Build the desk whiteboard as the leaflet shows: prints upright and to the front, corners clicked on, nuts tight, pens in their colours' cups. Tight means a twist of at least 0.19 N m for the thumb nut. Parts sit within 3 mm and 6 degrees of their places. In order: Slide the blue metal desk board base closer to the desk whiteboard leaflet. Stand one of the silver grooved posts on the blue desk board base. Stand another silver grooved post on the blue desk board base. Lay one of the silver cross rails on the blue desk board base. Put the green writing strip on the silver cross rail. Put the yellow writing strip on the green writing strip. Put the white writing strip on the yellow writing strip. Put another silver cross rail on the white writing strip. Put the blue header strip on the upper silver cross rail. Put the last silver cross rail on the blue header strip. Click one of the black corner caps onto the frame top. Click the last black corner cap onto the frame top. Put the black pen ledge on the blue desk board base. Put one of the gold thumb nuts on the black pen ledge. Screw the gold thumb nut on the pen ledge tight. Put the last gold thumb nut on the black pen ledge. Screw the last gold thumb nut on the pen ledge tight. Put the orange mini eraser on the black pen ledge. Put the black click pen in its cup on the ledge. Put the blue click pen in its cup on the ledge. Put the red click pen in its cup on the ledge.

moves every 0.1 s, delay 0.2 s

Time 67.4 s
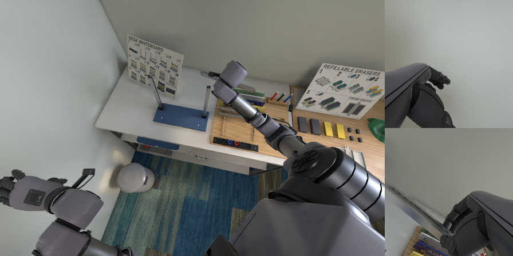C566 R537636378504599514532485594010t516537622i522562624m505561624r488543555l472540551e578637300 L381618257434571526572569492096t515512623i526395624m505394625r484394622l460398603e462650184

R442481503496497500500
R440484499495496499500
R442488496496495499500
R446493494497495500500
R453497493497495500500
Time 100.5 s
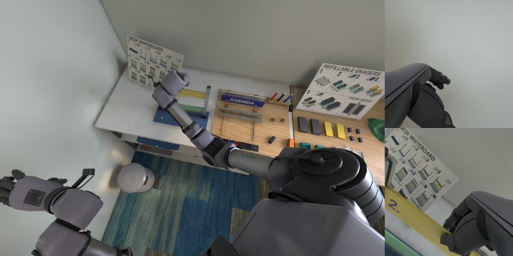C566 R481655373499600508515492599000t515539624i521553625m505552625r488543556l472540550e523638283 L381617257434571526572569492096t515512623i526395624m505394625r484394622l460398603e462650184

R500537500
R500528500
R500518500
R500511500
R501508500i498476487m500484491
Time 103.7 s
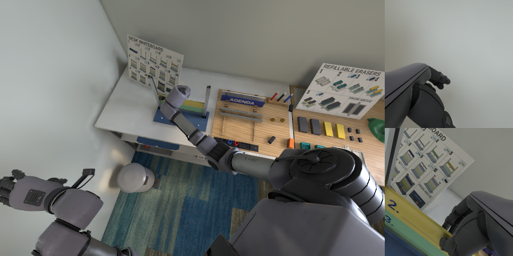C566 R481675373498600508515492599011t515533623i521559625m505558625r488542557l472539551e527641280 L381617257434571526572569492096t515512623i526395624m505394625r484394622l460398603e462650184

R507476504499500500500i500502500r500499504l500500504
R516473509r500500503l500500502
R528468515498501500500
R539466520498502500500i500501500
R548467523499502500500
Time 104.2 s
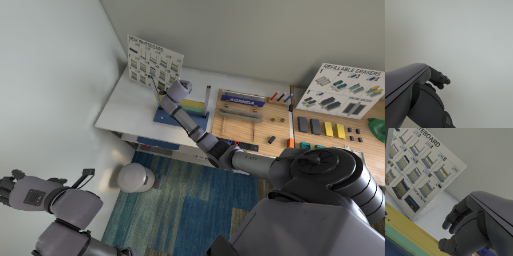C566 R486663376498600507515493599017t515531625i522563625m505563625r489540565l473538559e530640286 L381617257434571526572569492096t515512623i526395624m505394625r484394622l460398603e462650184

R552472523499502500500
R556479521
R559484520500501500500t500499500m500501500
R561492517501500500500
R563499515
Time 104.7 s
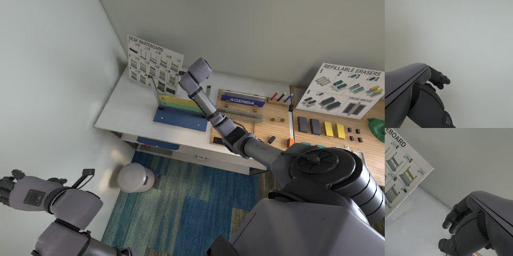C566 R513649387498600506518495598018t515531625i522564625m505563625r489540566l473538559e555638301 L381617257434571526572569492096t515512623i526395624m505394625r484394622l460398603e462650184

R563507512499499500500
R560512510498499500500i500501500
R551515506498499500500
R543517504497500500500
R540520503496500501500
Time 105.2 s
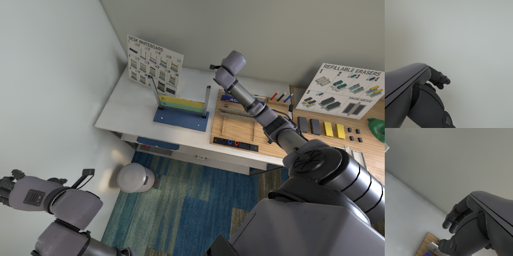C566 R543650394498600505517495598019t515530625i522564625m505564625r489540566l473538559e589628306 L381617257435571526572569492096t515512623i526395624m505394625r484394622l460398603e462650184

R542524505497501501500m500501500
R546530508498501501500
R548537510499501501500
R546540512501501500500t500499500
R543542511502500499500
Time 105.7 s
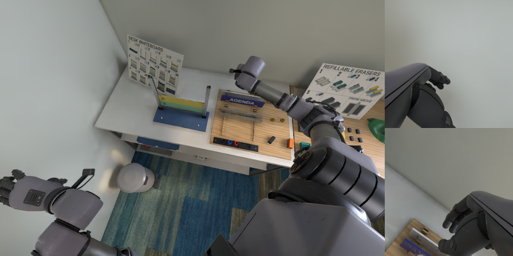C566 R568664397497600499518501598020t515530625i522564625m505565625r489540566l473538559e614609305 L381617257435571526572569492096t515512623i526395624m505394625r484394622l460398603e462650184

R531540507503499498500
R521538504503499497500
R510536502502499497500
R504536501
R500536500
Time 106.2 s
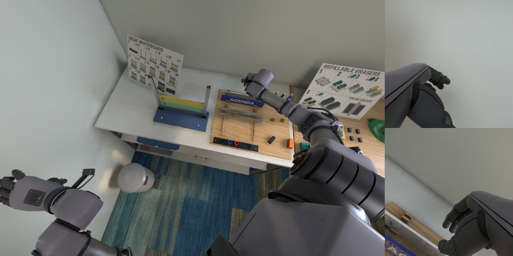C566 R586685402499600502517498598021t515529625i522565625m505565625r489540566l473538559e609619300 L381617257434571526572569492096t515512623i526395624m505394625r484394622l460398603e462650184

R499533499
R498524500
R499516500
R500508500
hold
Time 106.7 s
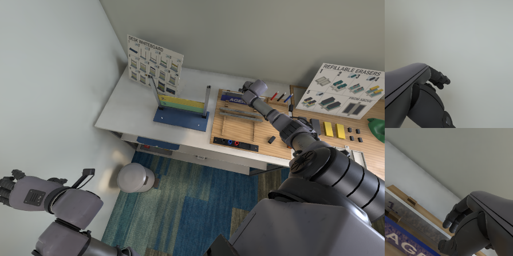C566 R586701402500600503517497599021t515529625i522565625m505565625r489540566l473538559e598629299 L381617257434571526572569492096t515512623i526395624m505394625r484394622l460398603e462650184

hold
Rt500501500
Rt500505500i500497500m500497500
Rt500506500i500496500m500495500
Rt500505500i500495500
Rt500505500i500495500m500495500
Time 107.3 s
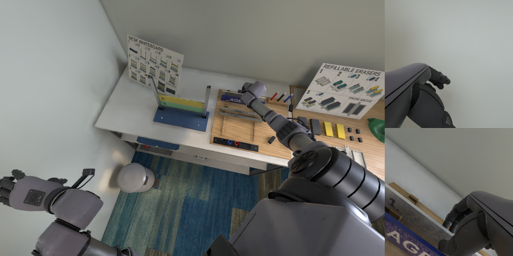C566 R586702402501600503517497599017t515531625i522563625m505563625r489540566l473538559e597629299 L381617257434571526572569492096t515512623i526395624m505394625r484394622l460398603e462650184

Rt500505500i500495500m500495500
Rt500505500i500495500m500495500
Rt500505500i500495500m500495500
Rt500501500i500499500m500495500
R500493500t501511496i500495498m500496498
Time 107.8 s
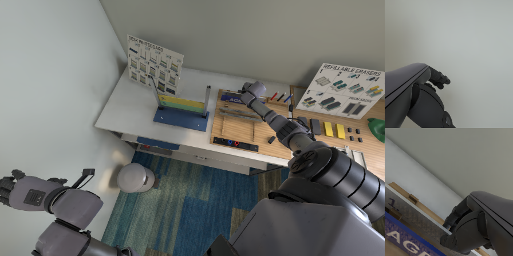C566 R586702402501600503517497599004t515538625i521557625m505556625r489540566l473538559e597629299 L381617257434571526572569492096t515512623i526395624m505394625r484394622l460398603e462650184

R500481500t504526488i499488495m500490494r500500497l500500498
R500471501t506538478i499482491m500484489
R499467501t506538478i498480491m500482489r500500497l500500497
R491467499i498479490r500500497
R480471497500501501500t506536479m500481489l500500498
